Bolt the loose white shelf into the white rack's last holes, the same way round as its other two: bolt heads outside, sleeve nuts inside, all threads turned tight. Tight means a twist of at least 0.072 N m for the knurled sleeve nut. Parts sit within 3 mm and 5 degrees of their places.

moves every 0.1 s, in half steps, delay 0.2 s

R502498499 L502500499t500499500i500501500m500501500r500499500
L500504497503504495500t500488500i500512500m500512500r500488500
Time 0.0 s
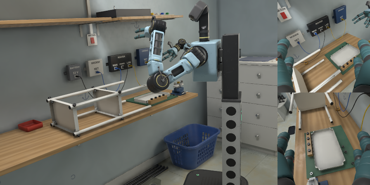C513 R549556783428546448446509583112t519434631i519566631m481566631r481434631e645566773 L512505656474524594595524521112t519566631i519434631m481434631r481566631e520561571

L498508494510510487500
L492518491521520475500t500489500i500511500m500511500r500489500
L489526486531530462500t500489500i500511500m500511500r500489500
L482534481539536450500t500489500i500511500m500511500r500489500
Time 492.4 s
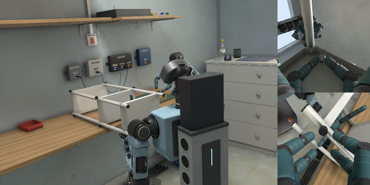C513 R527580634446574459416447514029t518478631i519523631m481522631r481478631e604598665 L497599619547416526435446446112t519592615i519408615m481484633r481508631e491680539

L464608481465498498500
L490616498473506499500
L513622513482512497500
L526626522489516496500
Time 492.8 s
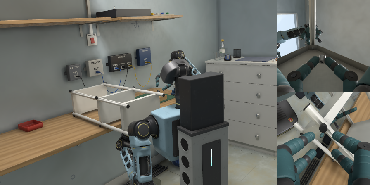C513 R528579634446574459416447514029t518478631i519523631m481522631r481478631e604598665 L490613616544421542436439453112t519592615i519408615m481484633r481508631e493677523

L532626526491518495500
L526624520492516496500
L512616508492512499500
L472600479493500504500
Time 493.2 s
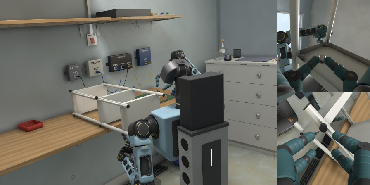C513 R528579634446574460416447514029t518478631i519523631m481522631r481477631e604598665 L493632619546423544431438463112t519592615i519408615m481484633r481508631e494677523

L431584448492486509500
L398570420492476512500
L383562407491470515500
L378556401489468515500
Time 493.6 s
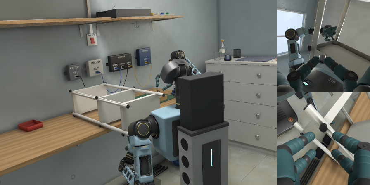C513 R528579634446574459416447514029t518478631i519523631m481522631r481477631e604598665 L489648616546425548432435465112t519592615i519408615m481484633r481508631e493675519

L378554398489466515500
L378550396487464516500
L378548393486464514500
L378546393484462515500e482470456
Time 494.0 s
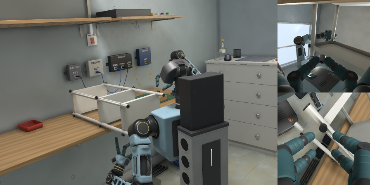C513 R528579634446574459416447514029t518478631i519523631m481522631r481477631e604598665 L468659600542433561446427458112t519592615i519408615m481484633r481508631e490671510

L380544391483462514500e480470460
L380544389481462515500
L386540389480462514500
L402534402482466512500
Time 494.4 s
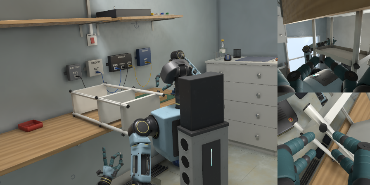C513 R528579634446574459416447514029t518478631i519523631m481522631r481477631e604598665 L449667584534443575461419456112t519592615i519408615m481484633r481508631e487666504

L421524423485470510500
L448514449
hold
hold
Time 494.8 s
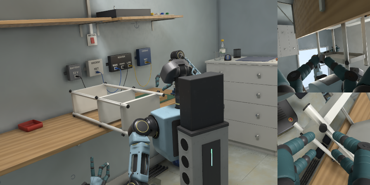C513 R527579634446574460416447514029t518478631i519523631m481522631r481477631e604598665 L436672572525451584472414458112t519592615i519408615m481484633r481508631e485664501

hold
hold
L502498499
hold
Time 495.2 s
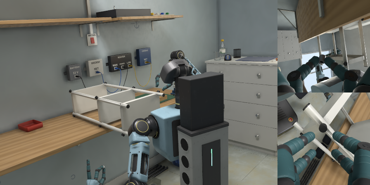C513 R527579634446574460416447514029t518478631i519523631m481522631r481477631e604598665 L433672570523452585474413458112t519592615i519408615m481484633r481508631e485664501

hold
hold
R503498500
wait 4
R503494497 L502492499
R503484497e500484500 L502482499e499482498
R503470497e500470500 L502468499e499468498
R503456497e500454500 L502456499e499452498
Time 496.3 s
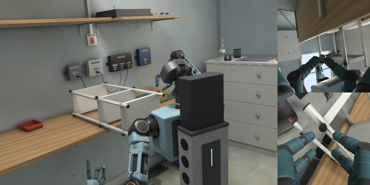C513 R528579635446574460416447514029t518478631i519523631m481522631r481477631e604597665 L433672570523452585474413458112t519592615i519408615m481484633r481508631e485663500

R502442499e499444498 L502442499e500444497
R502432499e496436498 L502432499e502440496
R502430499e494434499 L502430499e502438496
R502434499e497436500 L502434499e502440499
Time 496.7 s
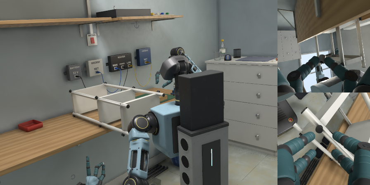C513 R528570634446574460416447514029t518478631i519523631m481522631r481477631e604589664 L433664570523452585474413458112t519592615i519408615m481484633r481508631e485655500

R502438499e500440500 L502438499e502440499
R502440499e500440500 L502438499e500442500
R503442497e500442500 L502442499e500442500
R504442499e500442500 L502440499e500442500
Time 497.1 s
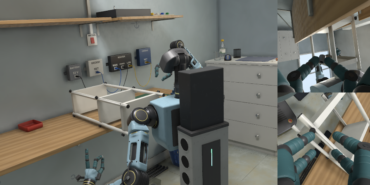C513 R527561634446574459416447514029t518478631i519523631m481522631r481477631e604580664 L433654570523452585474413458112t519592615i519408615m481484633r481508631e485646500

R504444499e500444500 L502444499e500442500
R503442500e500442500 L502442499e500442500
R502442499e500442500 L502440499e500442500
R502440499e500440500 L502440499e500442500
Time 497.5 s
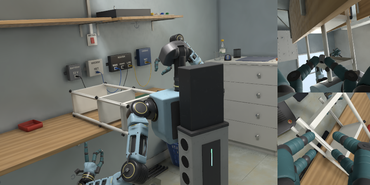C513 R528552635447574460416447513029t518478631i519523631m481522631r481477631e604571664 L433645570523452585474413458112t519592615i519408615m481484633r481508631e485637500

R503442497e500440500 L502440499e500442500
R503442497e500442500 L502442499e500442500
R503444497e500442500 L502442499e500442500
R502442499e500442500 L502442499e500442500
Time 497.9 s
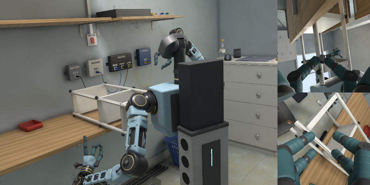C513 R528544635447574460416447514029t518478631i519523631m481522631r481477631e604562664 L433637570523452585474413458112t519592615i519408615m481484633r481508631e485628499

R502442499e500442500 L502442499e500442500
R502444499e500442500 L502444499e500444503
R503450497e503448500 L502450499e498444504
R503462497e504458502 L502462499e497454505
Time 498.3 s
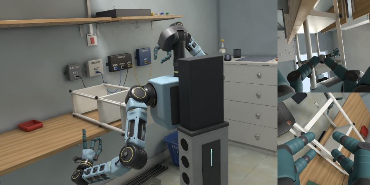C513 R528535635446574460416447514029t518478631i519523631m481522631r481477631e604553664 L433628570523452585474413458112t519592615i519408615m481484633r481508631e485619500

R503476497e504472502 L503476500e498468504
hold
hold
hold
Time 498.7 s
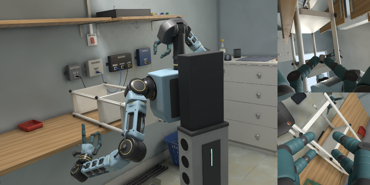C513 R528530634446574460416447514029t518478631i519523631m481522631r481477631e605548665 L433623570523452585474413458112t519592615i519408615m481484633r481508631e484613500

hold
R518508516493508498500 L496480498505502491500
R538518536486520496500 L489462499512506477500
R566536568475536492500 L481432502521510459500
R588548591467548491500 L478408505528516446500
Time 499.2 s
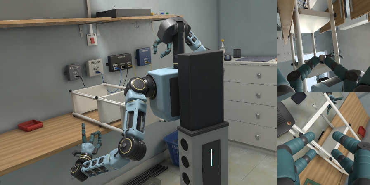C513 R529530636446574459416448518029t518478631i519523631m481522631r481477631e607549665 L432621570522450584470415457112t519592615i519408615m481484633r481508631e485613500

R603558604460558492500 L475386510535522438500
R612562608455564493500e649556442 L473372514536528434500
R614564608454568494500e652544424 L472362526538534436500e496498495
R612562602455568496500e643526409 L472354538537538438500e484498500
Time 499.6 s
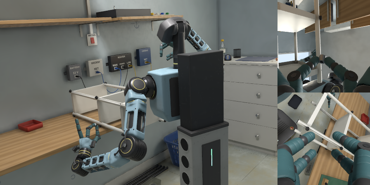C513 R541537649439569461422456545029t518478631i519523631m481522631r481477631e626559660 L429608571514435575447431450112t519592615i519408615m481484633r481508631e485613500

R597554586461560496500e617512412 L476352553534542446500e469500507
R576544567471548496500 L479352566530546452500e456504516
R550528542482530497500 L485356580524548463500e438506525
L487360591517548468500e421506533
